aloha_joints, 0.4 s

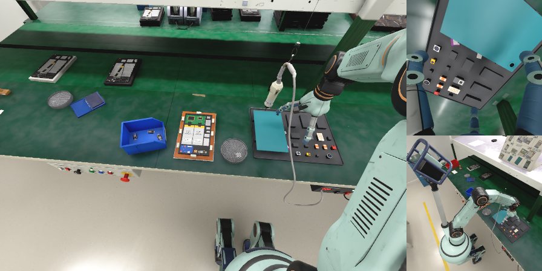R joints 16 25 93 4 52 -17, 486 -140 91, -1 1 -100, 100 -2 -1, 142, tips 0 -93 140, 79 46 141, -80 46 141. Torso joints 160. Base. Head 5 58. Camera 51 215 636, 53 5 -85, 9 -100 0
[0.276, 0.434, 1.619, 0.073, 0.908, -0.297, 1.00, 0.000, -0.093, 0.140, 0.079, 0.046, 0.141, -0.080, 0.046, 0.141, 0.160, 0.000, 0.000, 0.000, 0.086, 1.012]

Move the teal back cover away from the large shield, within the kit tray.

[0.133, 0.377, 1.782, 0.045, 0.784, -0.167, 1.00, 0.000, -0.092, 0.140, 0.080, 0.046, 0.141, -0.080, 0.046, 0.140, 0.160, 0.000, 0.000, 0.000, 0.086, 1.012]
